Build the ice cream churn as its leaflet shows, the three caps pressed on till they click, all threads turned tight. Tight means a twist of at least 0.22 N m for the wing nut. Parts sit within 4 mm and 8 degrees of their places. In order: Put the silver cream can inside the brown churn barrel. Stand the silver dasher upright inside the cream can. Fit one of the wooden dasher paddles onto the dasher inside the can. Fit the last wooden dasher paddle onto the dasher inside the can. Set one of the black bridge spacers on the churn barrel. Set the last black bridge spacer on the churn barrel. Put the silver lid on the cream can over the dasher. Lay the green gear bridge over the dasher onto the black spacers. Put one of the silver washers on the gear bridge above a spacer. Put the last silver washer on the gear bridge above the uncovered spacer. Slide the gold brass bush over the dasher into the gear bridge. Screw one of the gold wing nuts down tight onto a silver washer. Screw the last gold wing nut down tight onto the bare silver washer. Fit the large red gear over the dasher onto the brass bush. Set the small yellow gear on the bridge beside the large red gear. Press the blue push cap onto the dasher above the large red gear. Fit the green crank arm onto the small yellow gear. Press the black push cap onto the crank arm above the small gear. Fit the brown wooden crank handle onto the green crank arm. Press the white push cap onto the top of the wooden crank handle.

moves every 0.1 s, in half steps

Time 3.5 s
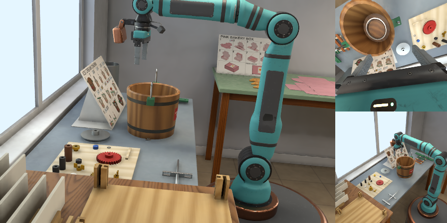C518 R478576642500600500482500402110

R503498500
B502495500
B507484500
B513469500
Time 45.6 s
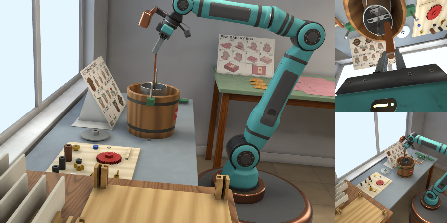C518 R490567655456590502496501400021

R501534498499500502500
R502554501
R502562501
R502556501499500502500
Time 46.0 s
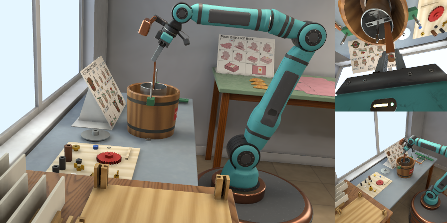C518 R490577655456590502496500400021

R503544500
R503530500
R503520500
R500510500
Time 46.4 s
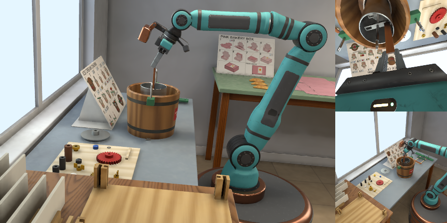C518 R490582655455589502496500400021

hold
R503500500
hold
hold
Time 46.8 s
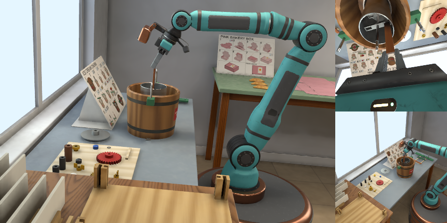C518 R490583655455589502496500400021

hold
R503512500
R503528500
R500548500
R500562500
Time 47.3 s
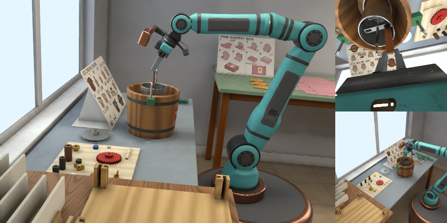C518 R490587655455589502496500400021

R500570503
R502572504497500500500
R504568505
R502562504497500500500
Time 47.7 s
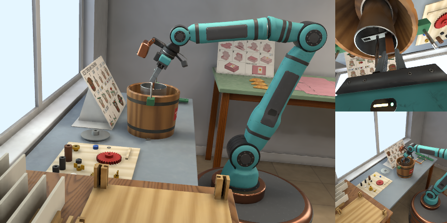C518 R490600656455589501496499400021

R502548501
R502534501
R503522500
R503516500
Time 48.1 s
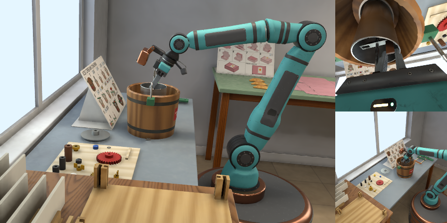C518 R490607656455589500496498400021

hold
hold
R500500500
hold
hold
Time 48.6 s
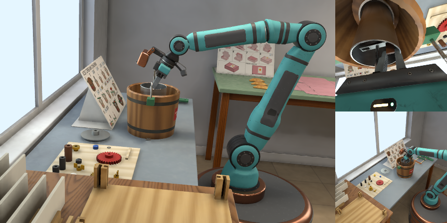C518 R490609656455589500496498400021

R500500500500500500510
hold
R501490498
R501474498
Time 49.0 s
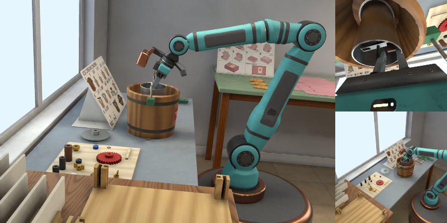C518 R490609656455590500496498400028

R502458497
R502444497499500502494
R512442494
R528448493
